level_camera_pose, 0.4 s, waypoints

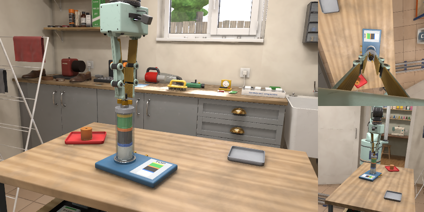R -99 123 779, 0 100 0, -60 0 -80, 29. Base. Camera 1220, 1 21 98, 100 -3 0
R475531445500600500440500420029 B500500500

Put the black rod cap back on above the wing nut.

R473516445500600500440500420069
